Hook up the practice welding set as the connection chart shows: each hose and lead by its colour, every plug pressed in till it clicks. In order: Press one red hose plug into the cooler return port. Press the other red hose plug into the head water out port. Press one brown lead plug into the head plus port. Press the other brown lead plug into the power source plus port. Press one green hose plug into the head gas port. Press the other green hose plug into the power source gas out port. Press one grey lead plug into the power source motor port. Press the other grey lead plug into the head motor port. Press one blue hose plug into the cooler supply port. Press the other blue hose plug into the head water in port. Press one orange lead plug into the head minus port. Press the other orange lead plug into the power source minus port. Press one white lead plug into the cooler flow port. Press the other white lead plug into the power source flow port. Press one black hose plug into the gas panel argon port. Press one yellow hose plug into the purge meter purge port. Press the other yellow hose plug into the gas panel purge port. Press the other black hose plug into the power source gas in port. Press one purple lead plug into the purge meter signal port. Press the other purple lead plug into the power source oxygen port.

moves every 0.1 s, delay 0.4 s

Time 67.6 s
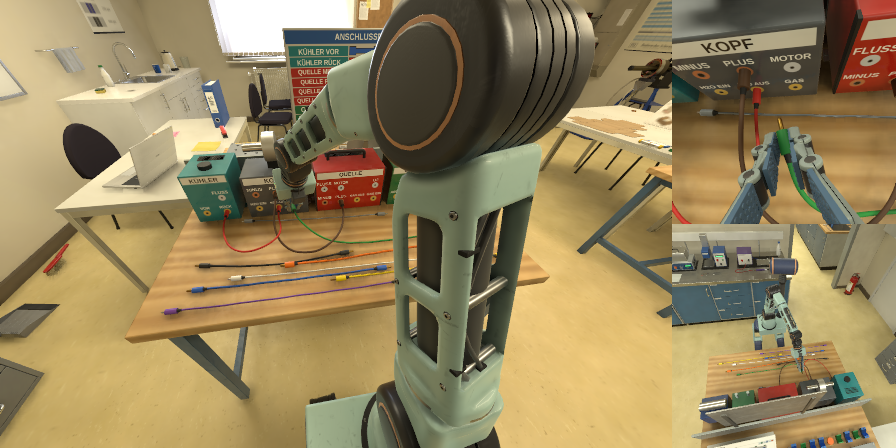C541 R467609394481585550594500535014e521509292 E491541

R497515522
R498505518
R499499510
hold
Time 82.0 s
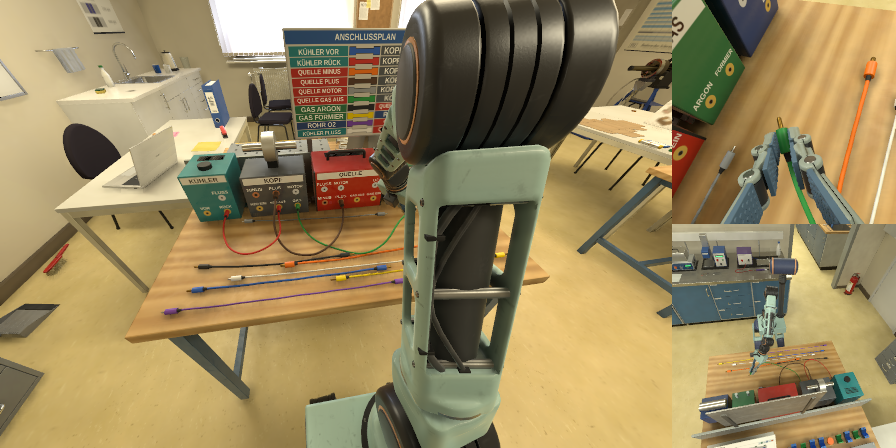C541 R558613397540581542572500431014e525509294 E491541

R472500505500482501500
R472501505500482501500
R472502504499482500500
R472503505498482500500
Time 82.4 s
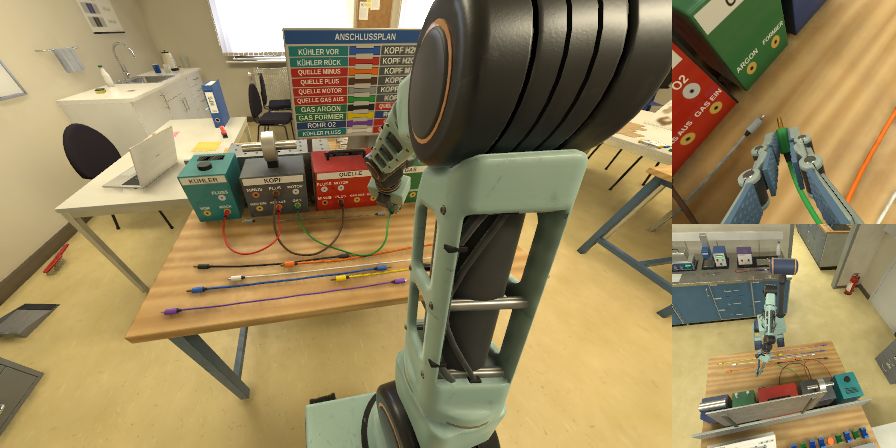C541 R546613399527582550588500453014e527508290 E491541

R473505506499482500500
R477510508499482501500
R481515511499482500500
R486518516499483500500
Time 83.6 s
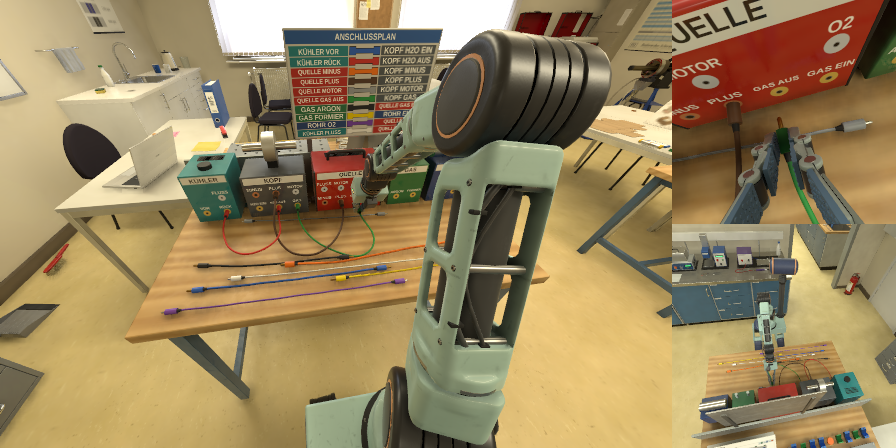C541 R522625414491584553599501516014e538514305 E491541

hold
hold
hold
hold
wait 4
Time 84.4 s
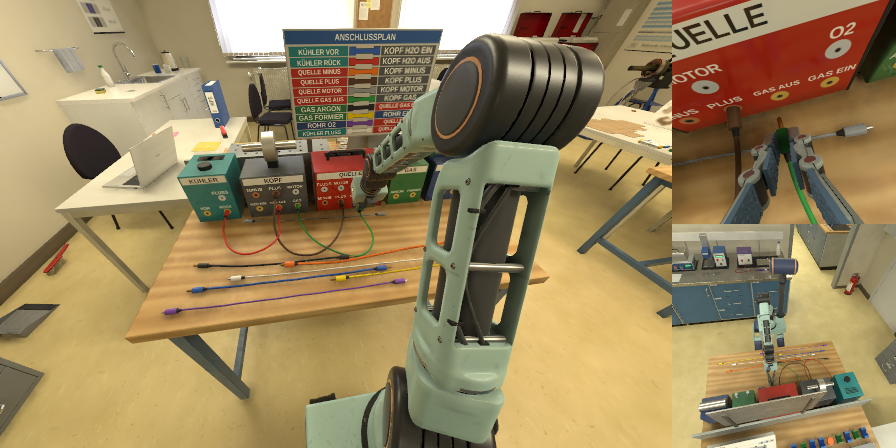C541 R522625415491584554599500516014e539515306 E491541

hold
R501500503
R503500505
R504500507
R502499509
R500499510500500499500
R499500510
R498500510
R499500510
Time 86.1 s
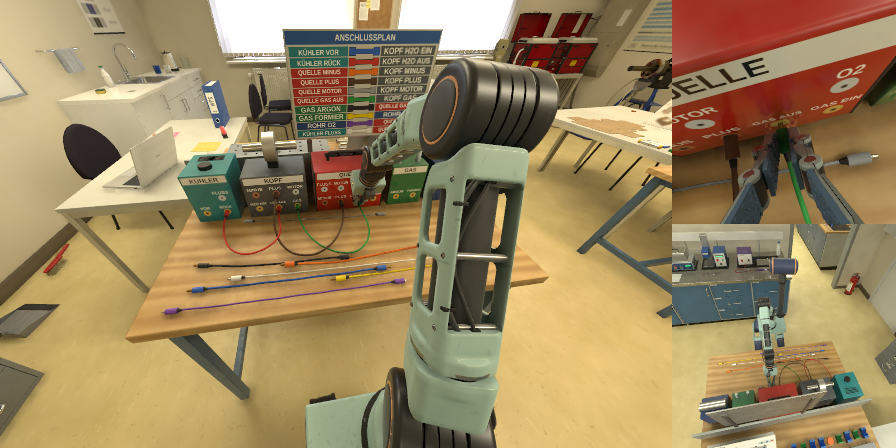C541 R522625425492585553599499516014e539519314 E491541

R499499509
R499499506
R499499502
R500499499
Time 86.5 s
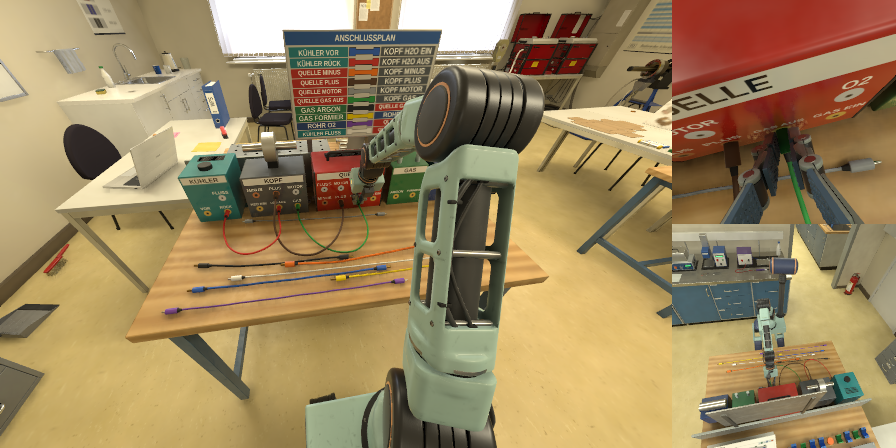C541 R522625427492586551599499516014e538521316 E491541

R500499498
hold
hold
R500499499500500500510
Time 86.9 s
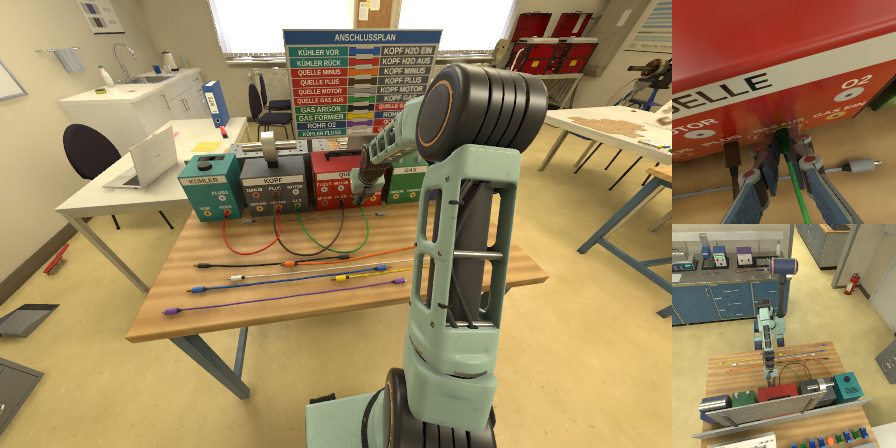C541 R522625426492585552599499516014e538520315 E491541

hold
hold
hold
R500496497
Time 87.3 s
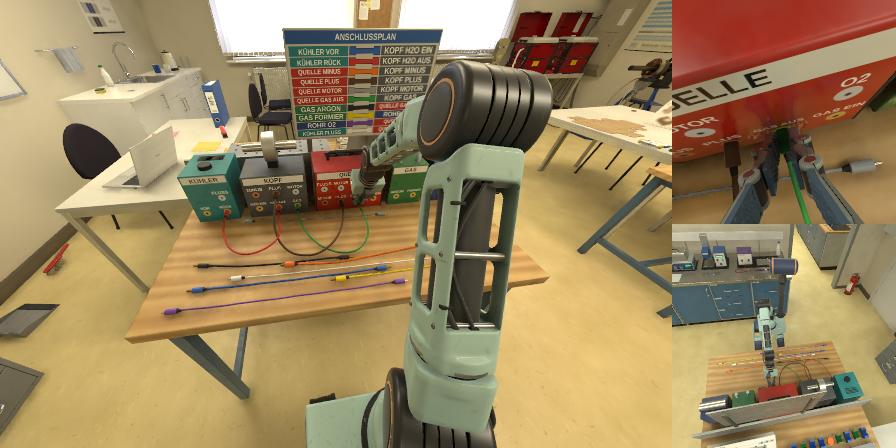C541 R522625426492584553599499516014e538519314 E491541

R501490493
R503484490500503500500
R505482489500507501500
R505484491500511501500
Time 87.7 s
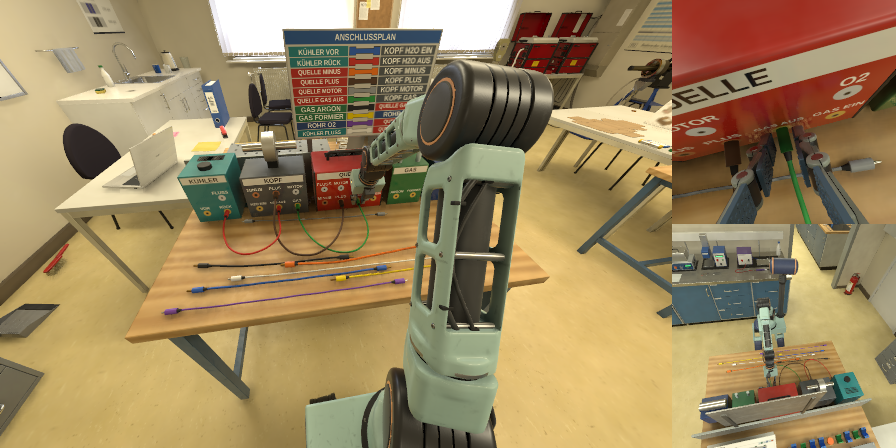C541 R522625426492584553599499516024e538519314 E491541

R505490493499515500500
R504493496499517500500
R505492497500518500500
R507493497500518500500
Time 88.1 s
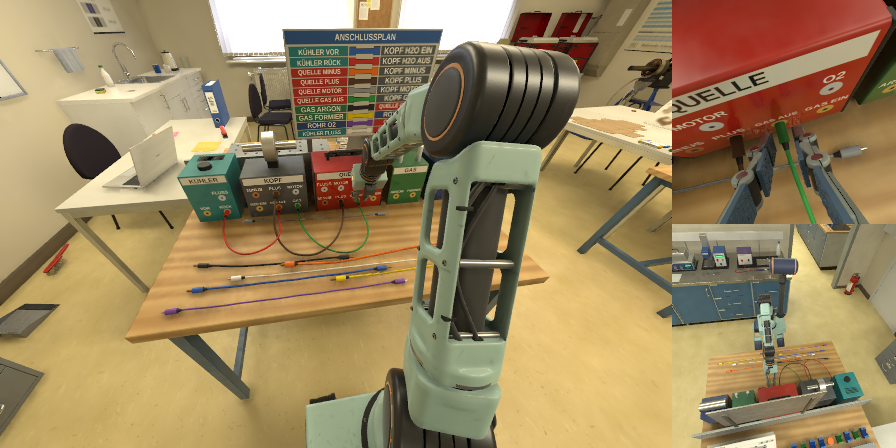C541 R523619422494584554599500511024e537516308 E491541

R507494497500518500500
R507495498500518499500
R508495499500518499500
R508496500500518500500
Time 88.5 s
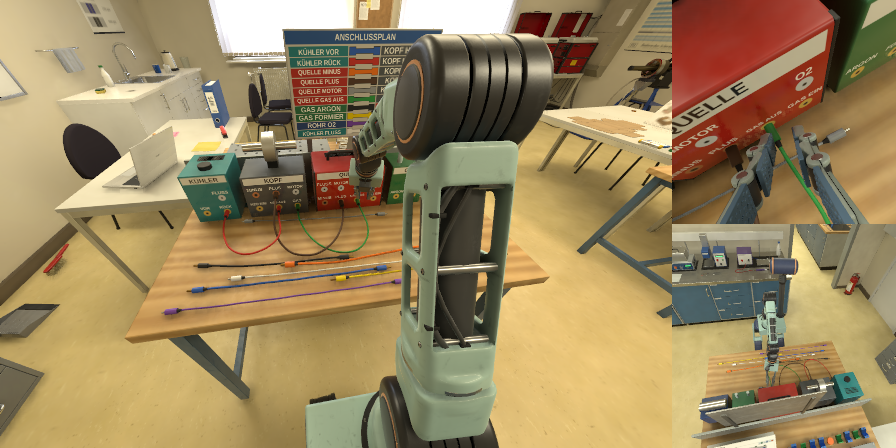C541 R525615420507584554599500487024e528514305 E491541

R509496500500518500500
R509497500500518500500
R509499501500518500500
R510499501500518499500
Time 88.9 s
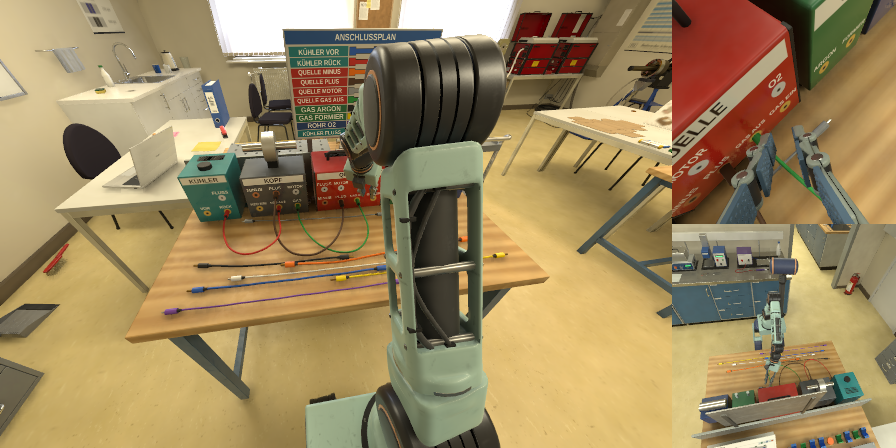C541 R529612419521584550592500461024e521515305 E491541

R510500501500517499500
R509501501501517500500
R509502501501518500500
R508503501500518500500
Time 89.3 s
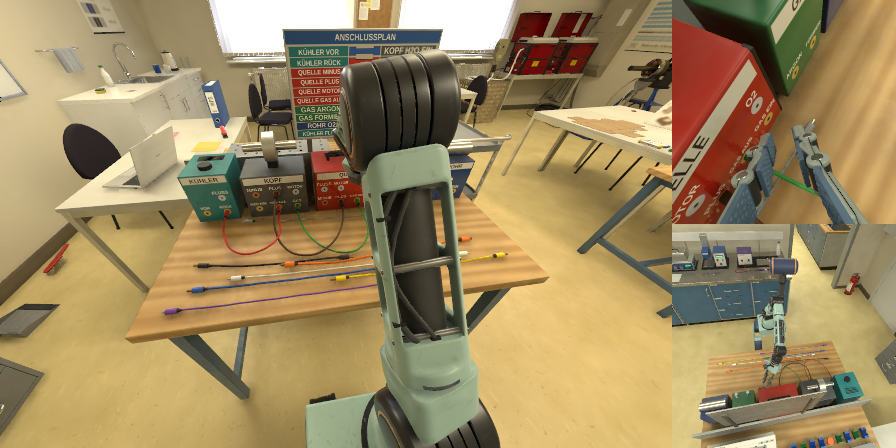C541 R533611419535584541576500435024e516517308 E491541

R509504501500518500500
R508506501500517500500
R506507501500517499500
R505508501500517499500
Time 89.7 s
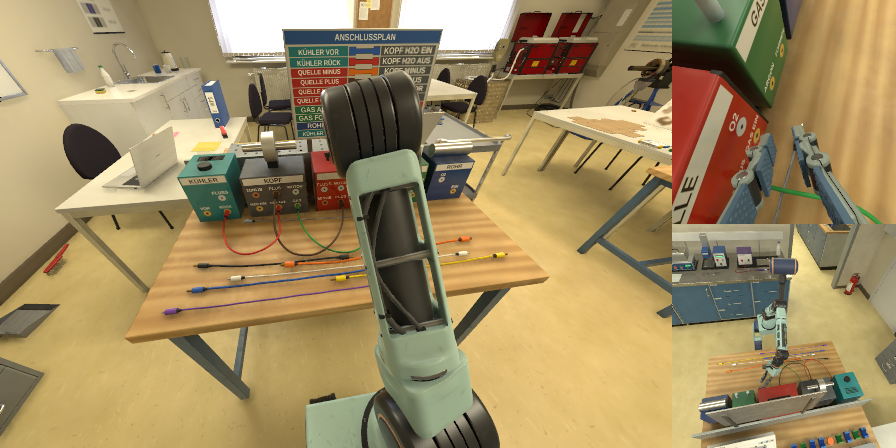C541 R537611420545584531556500417024e511522314 E491541

R503509500500515500500
R503509499500512500500
R502510500500508500500
R501509501500504500500
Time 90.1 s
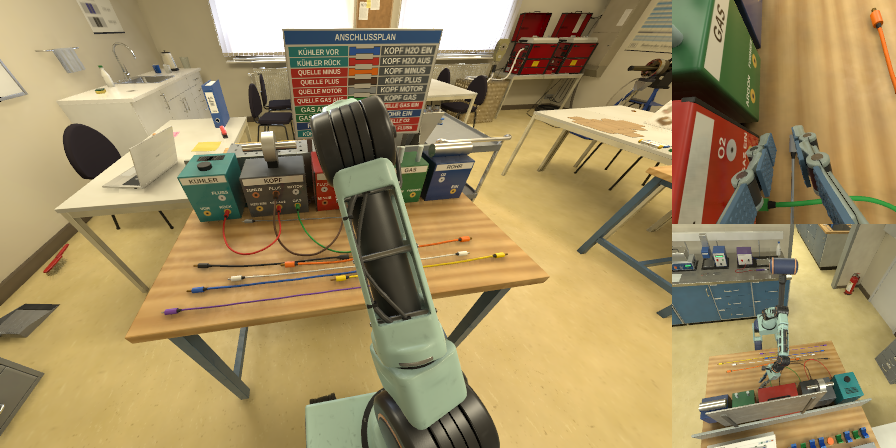C541 R540614420552584518533500406024e508529321 E491541

hold
hold
hold
R499508500500499499500
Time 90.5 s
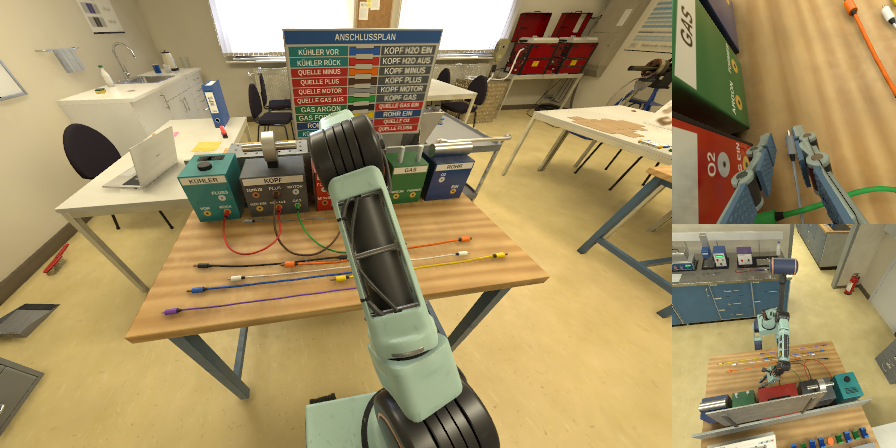C541 R541618420554584510517500402024e506536328 E491541

R499516500500499498500
R499522500
R500523500500500499500
R500520500
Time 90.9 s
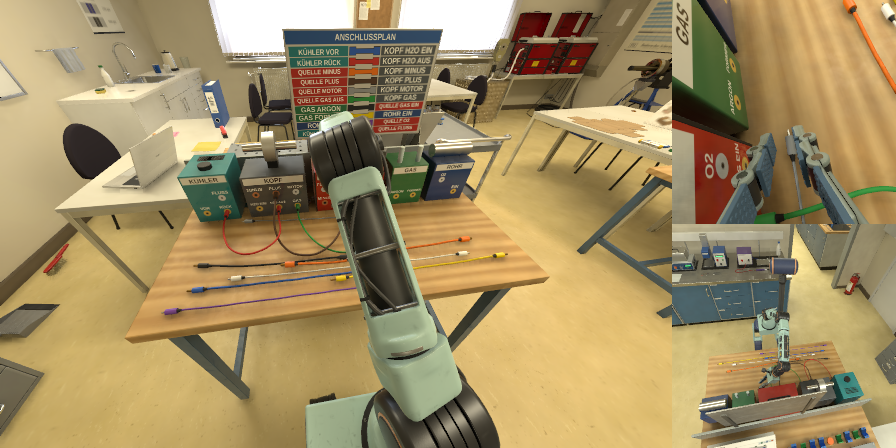C541 R541618420554583510517500401024e506537328 E491541

R500516500
R500511500
R500509500
hold
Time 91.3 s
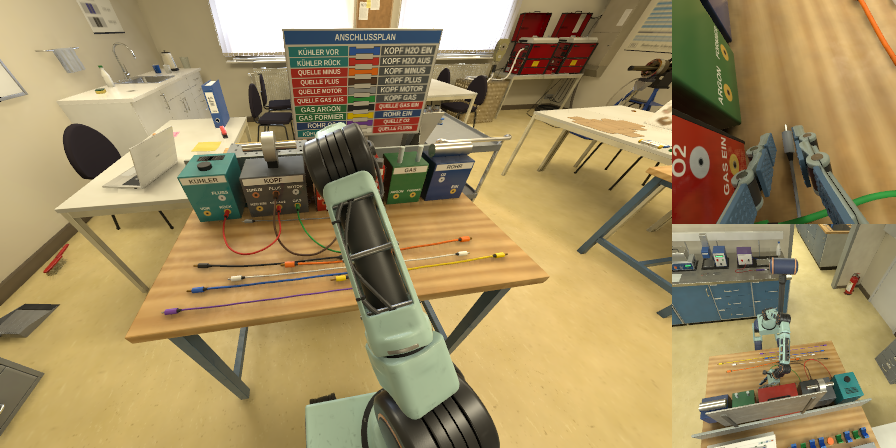C541 R541627420556582510518500402024e504540330 E491541

R500501500
hold
R500500500
R500500500500500500476
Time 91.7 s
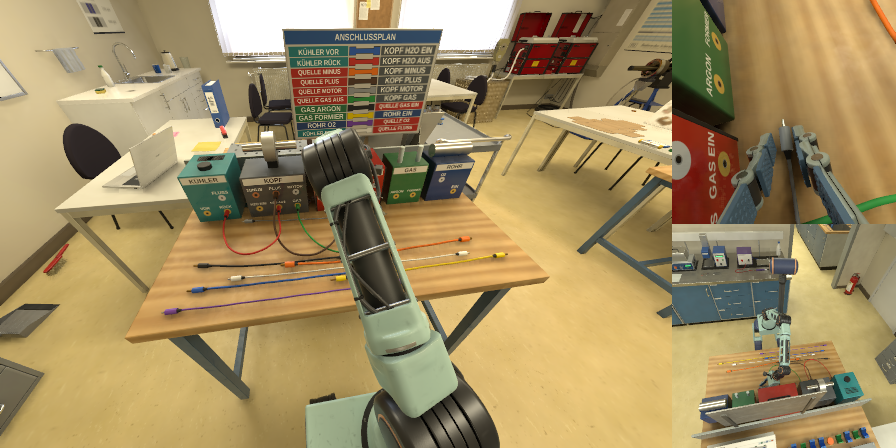C541 R541633420556582510518500402024e503542331 E491541

hold
hold
hold
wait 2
R500499500
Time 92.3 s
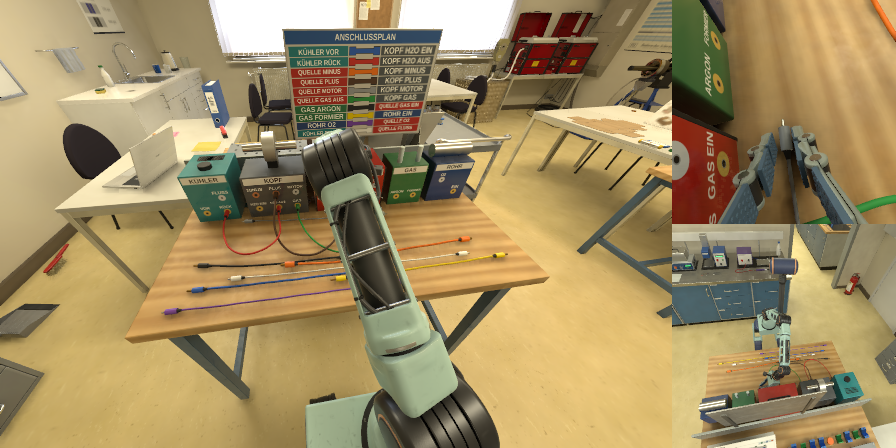C541 R541633420556582510518500402017e503542331 E491541

R500491499
R501481496
R507469491500499500500
R514463485500498499500
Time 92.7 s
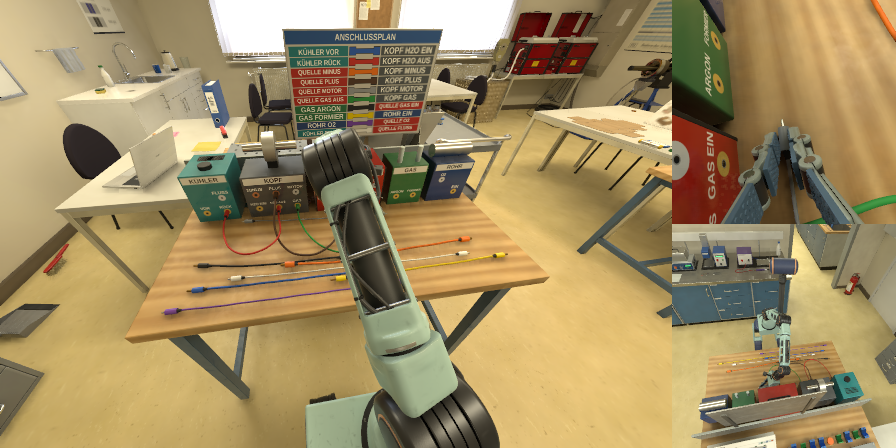C541 R541633420556582510518500402013e503542331 E491541

R525468476500496500500
R534477469500494500500
R540486466500492500500
R540493465499490500500
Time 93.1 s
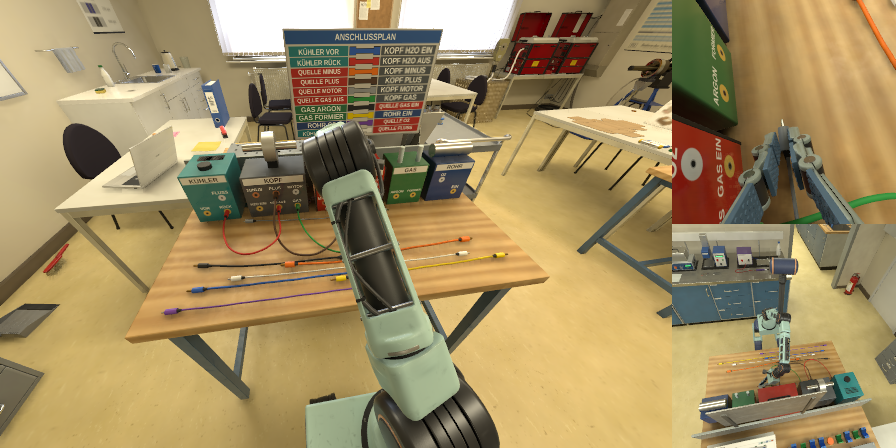C541 R542625418556582511519500402013e504537328 E491541

R541497464499489500500
R541498464500489500500
R541499465500489500500
R542500465499489500500
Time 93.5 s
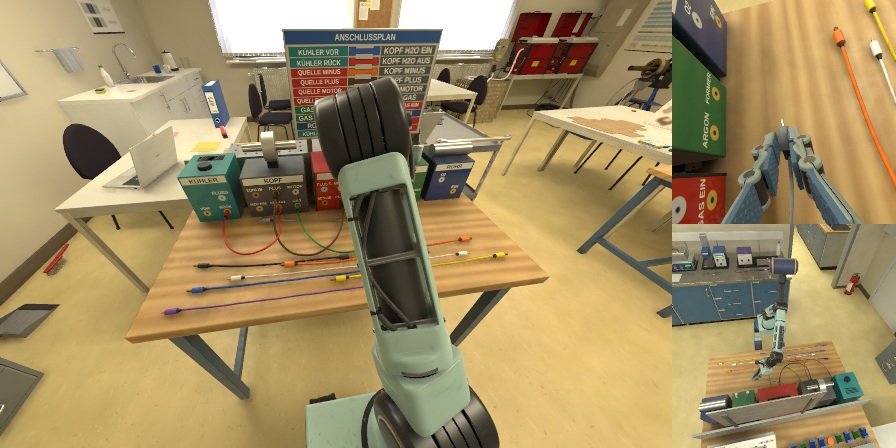C541 R553615408555582515526501403013e511522314 E491541

R542500465499489500500
R541499465500488500500
R541499464500488500500
R541499465500489499500
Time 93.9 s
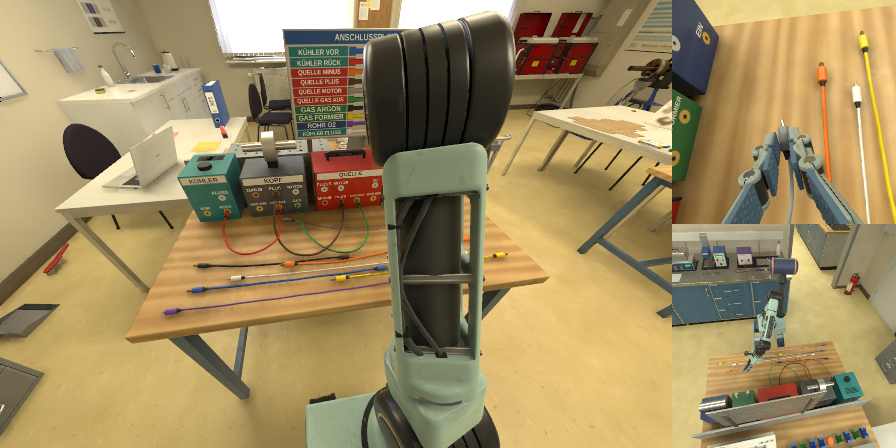C541 R574613391551582525544501410013e521512299 E491541

R539500467499490499500
R536500468499490500500
R534499470499490500500
R531499473500491499500
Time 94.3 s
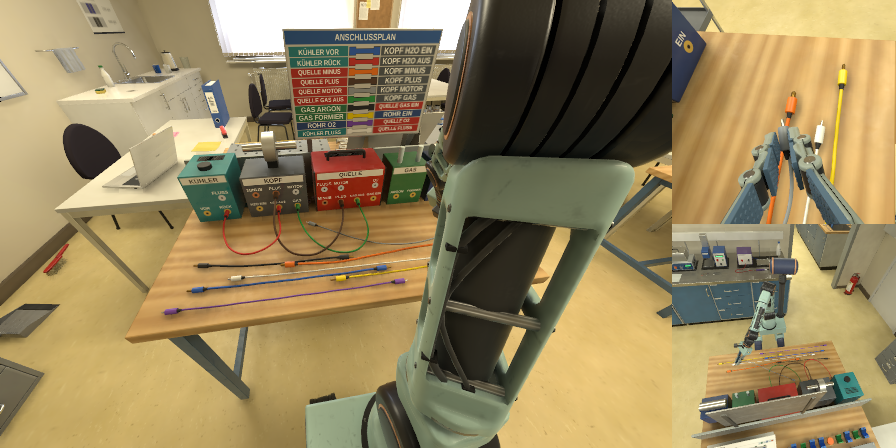C541 R592613376546582534559501419013e531506285 E491541

R527499476500491499500
R507497485499490499500
R480496497499489500500
R461496510499488499500
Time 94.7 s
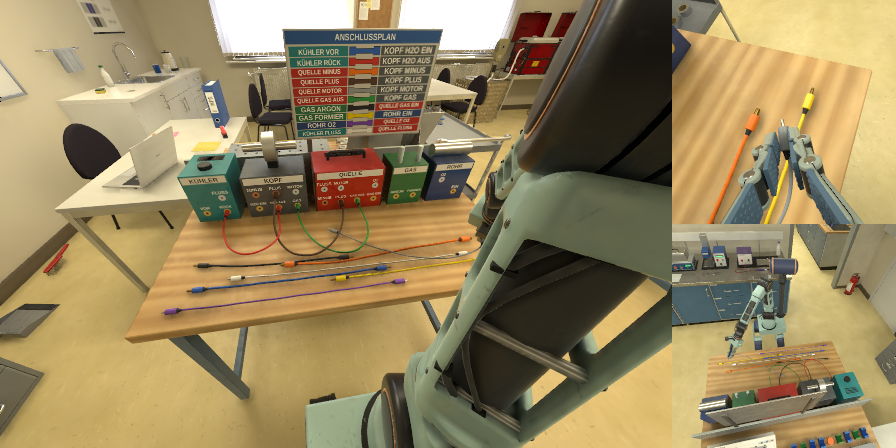C541 R608613362540582540571500429013e537505276 E491541

R453497519500488500500
R451497523500488501500
R449496523500488501500
R449496523500488500500
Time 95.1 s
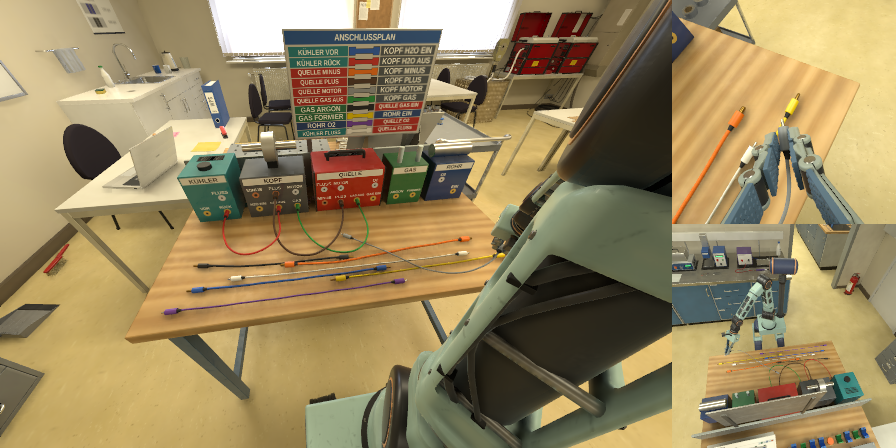C541 R611612356534582545580500440013e538504270 E491541

R448496523500488500500
R449496523500488501500
R449496524500488501500
R449496524500487501500
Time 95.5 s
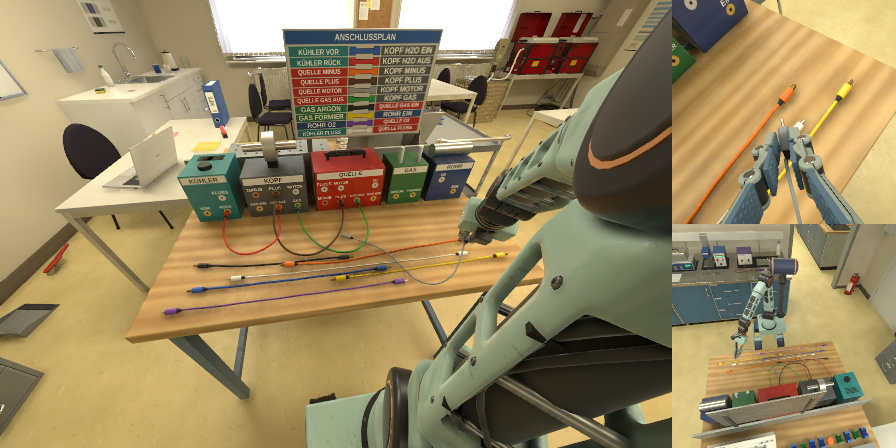C541 R590610364526582551589500455013e536504265 E491541

R449496523500487501500
R449496523500488500500
R449497523500488500500
R449497523500488501500
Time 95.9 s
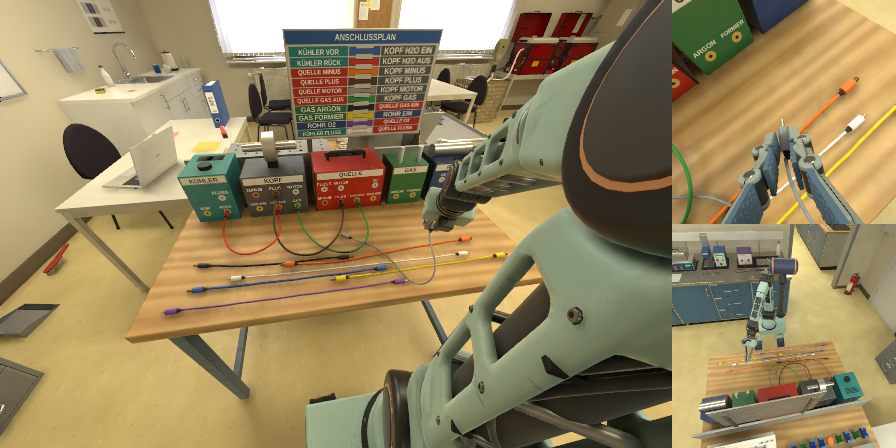C541 R568609374517582554596499471013e534504265 E491541

R450496523501488501500
R450496523501488500500
R449497523500489500500
R450499524500490501500
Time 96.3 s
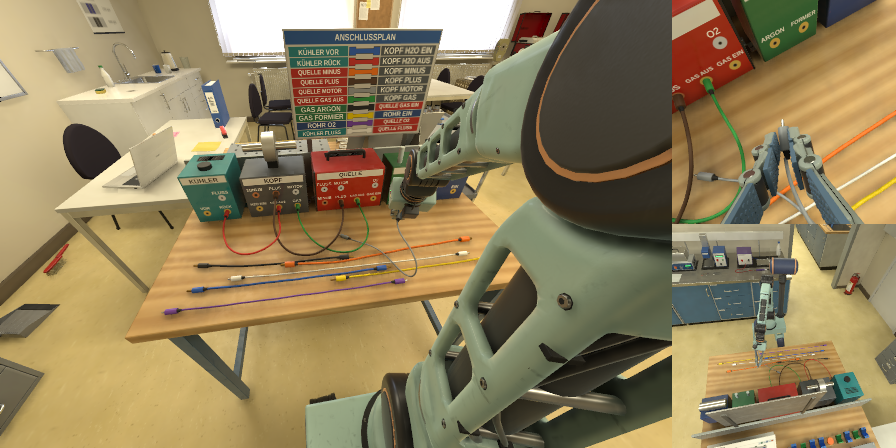C541 R546607384507583556599499489013e533504270 E491541

R451501525501492501500e497505526
R462506530501494501500e498508532
R477510535
R488509532500498501500
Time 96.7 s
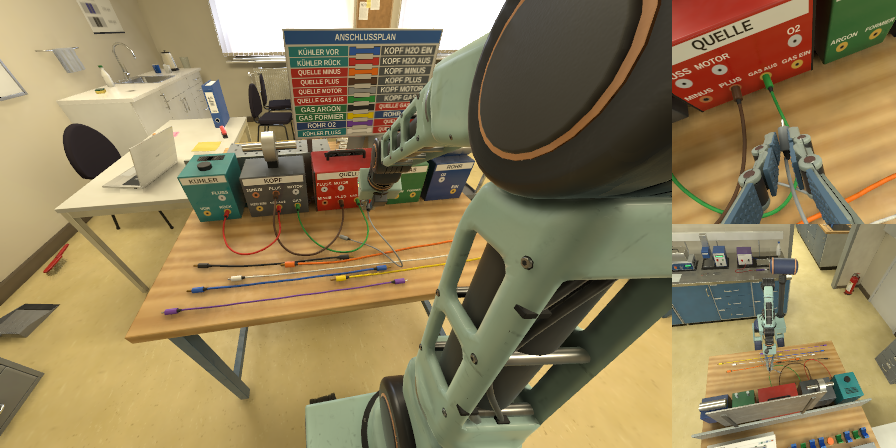C541 R524606394497583556600499506013e531505278 E491541

R495504524
R499500513
hold
hold
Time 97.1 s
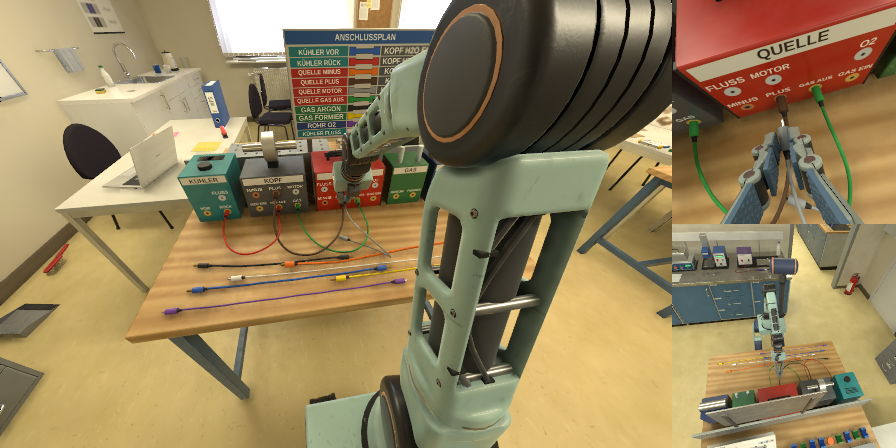C541 R507608406491583555599500515013e529508291 E491541

hold
hold
hold
R502500503501498500500
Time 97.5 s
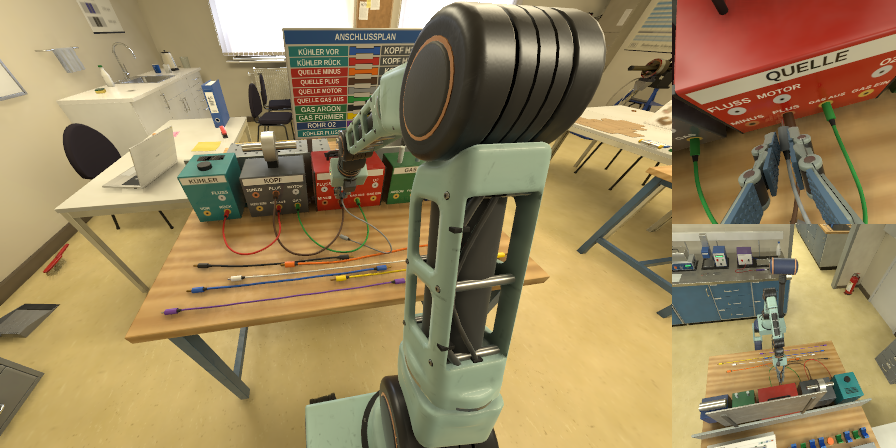C541 R506609413491583555599500516013e528510297 E491541

R504500507501497500500
R504501509501497500500
R502501510501497500500
R500500509
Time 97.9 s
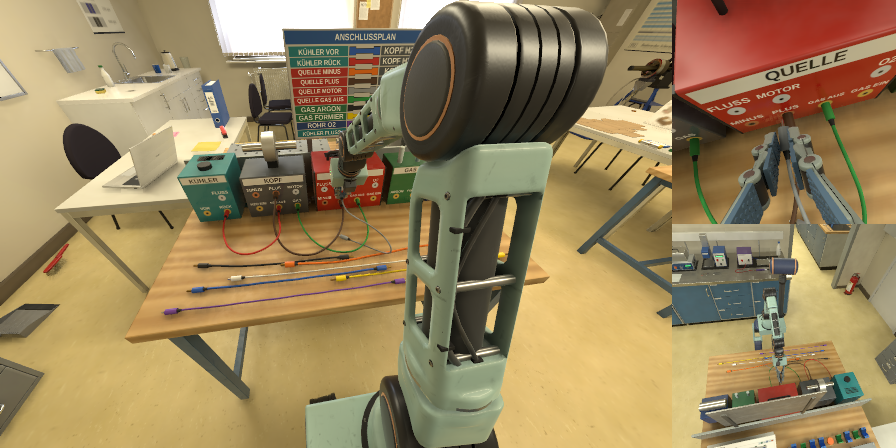C541 R506609413491583555599500516013e528510297 E491541

R500500509
R498500509
R498500509
R499499509
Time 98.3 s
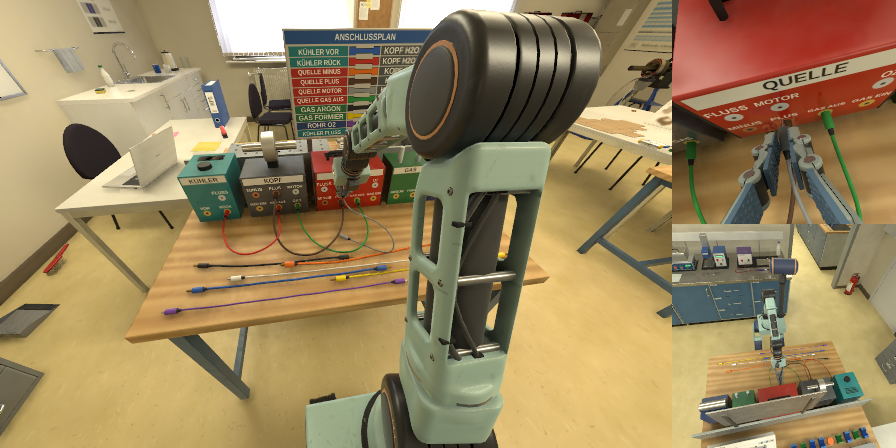C541 R507610416488582556598500521013e530511300 E491541

R499500509
R499500511
R498500512
R498499515502500500500
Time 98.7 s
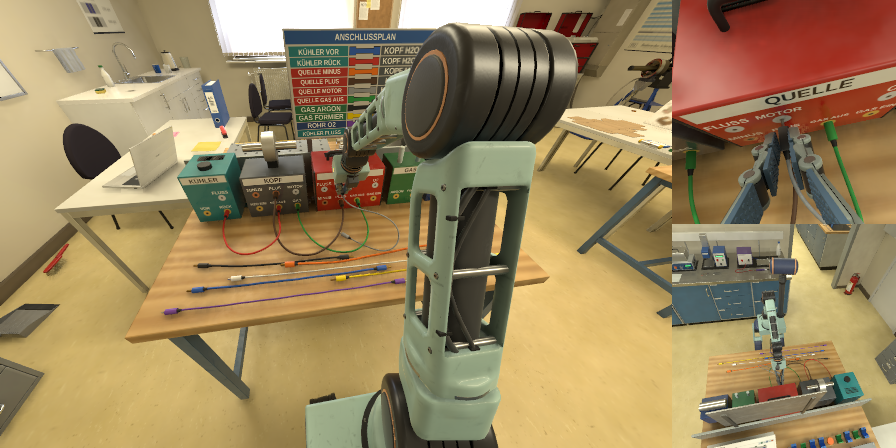C541 R506610420488582556598500521013e530513303 E491541

R497499515
R497499514
hold
R498499511
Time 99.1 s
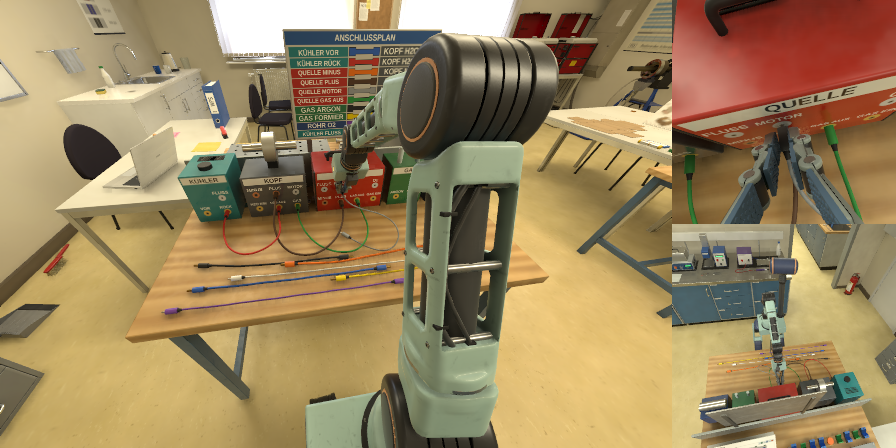C541 R506610423488583555598500521013e530514306 E491541

R498500508
R499500504
R499499501
R499499500
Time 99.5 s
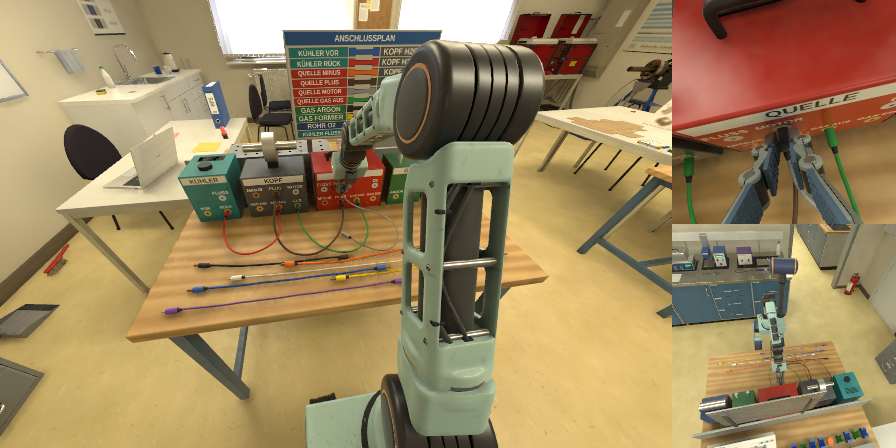C541 R506610424489584553598500521013e529515308 E491541

hold
hold
R499499501500500500510
R499499501500500500507
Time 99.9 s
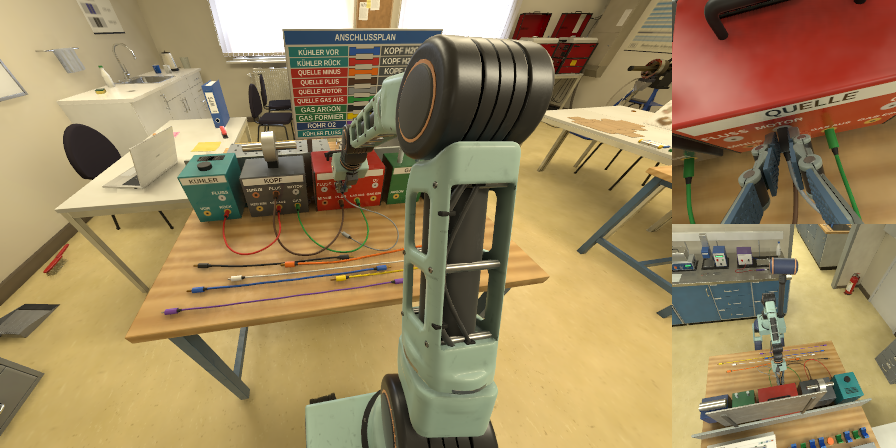C541 R506610423489582555598500521013e530514306 E491541

hold
hold
R501497496
R502490491
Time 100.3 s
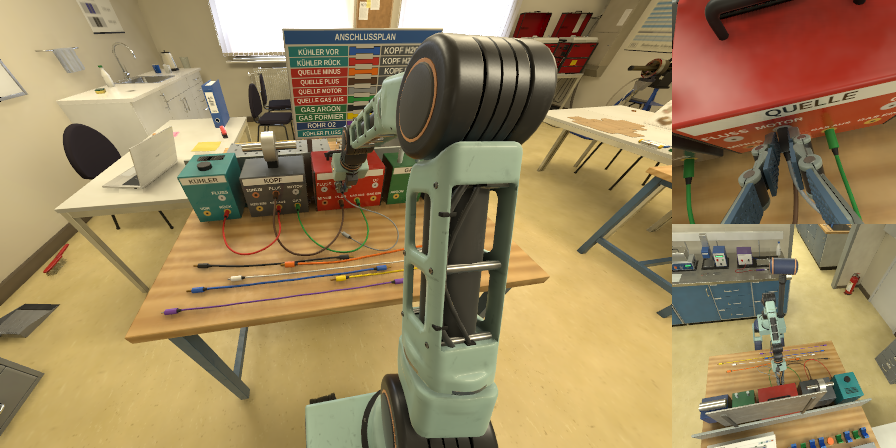C541 R506610423489582556598500521014e530514305 E491541

R504482484499498500500
R506478478497494499500
R509481475494490498500
R510488475492486498500
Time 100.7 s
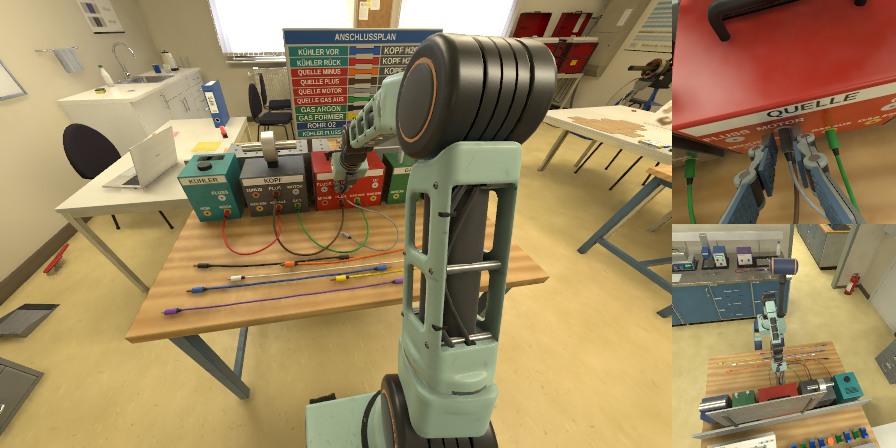C541 R506609423489582556598500521020e530514305 E491541

R511497476491484497500
R511504477491483496500
R511508477490483496500
R513509477491484495500
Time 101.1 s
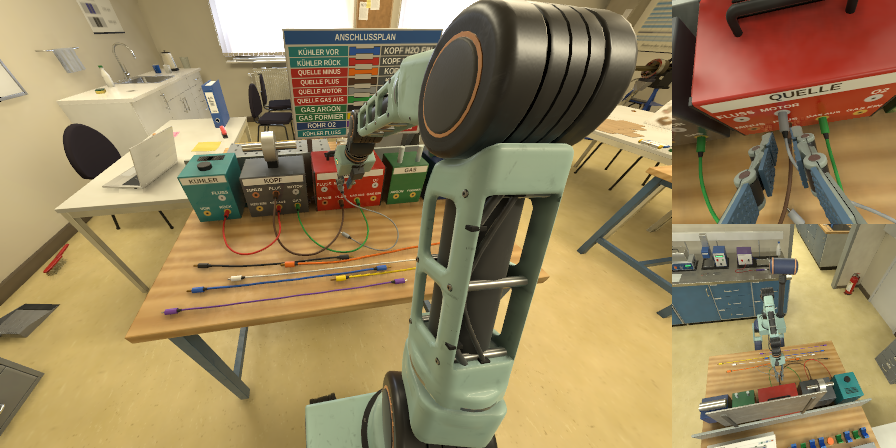C541 R509601414485585551596499528020e533510297 E491541

R513509478492484495500
R512508477492484494500
R513509478492484493500
R512508478492484493500
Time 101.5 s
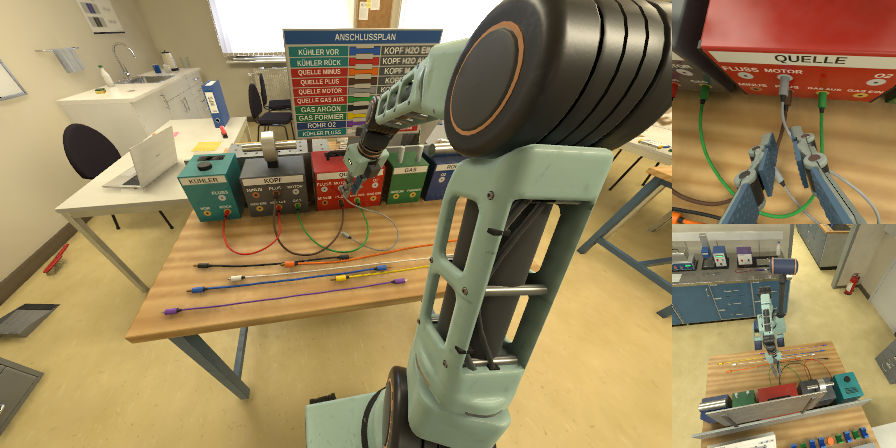C541 R514601404479591535586500551020e537510295 E491541

R513509477493484493500
R513508478493484492500
R513508478494484492500
R512509478495484492500
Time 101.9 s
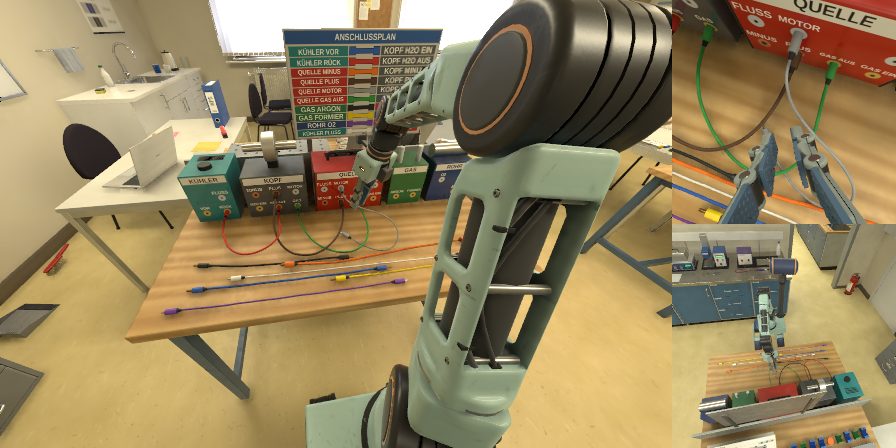C541 R519605394481596520571499570020e539510296 E491541

R512512479495485492500
R510516483496486492500
R507519489497489493500
R504519494498494496500
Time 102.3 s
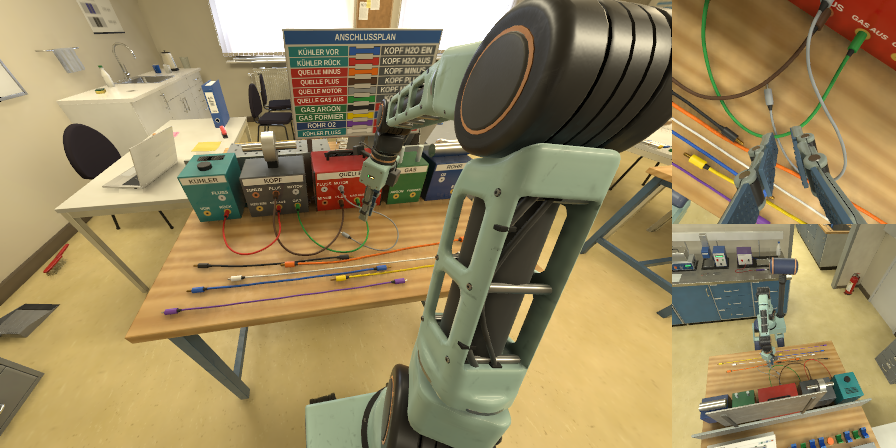C541 R525608384489599507552500586020e539510296 E491541

R502514497499498498500
R500507499
hold
R500500500
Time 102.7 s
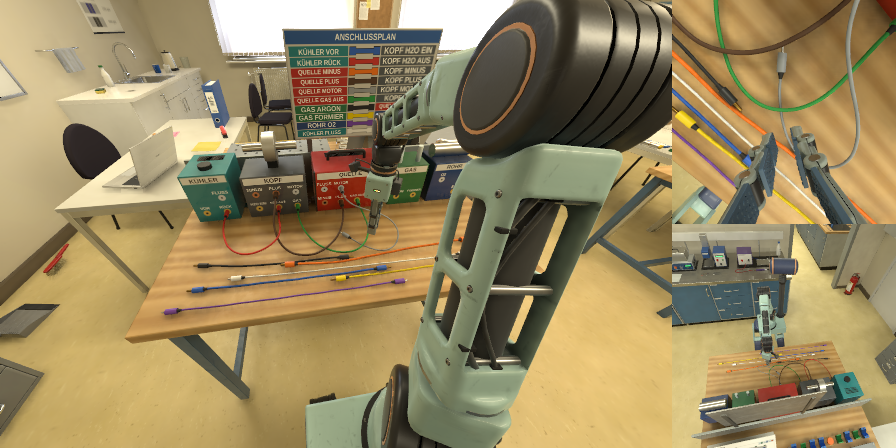C541 R529615377499600501533500594020e539510296 E491541

hold
hold
R500506500500502500495
R500512501500504500500
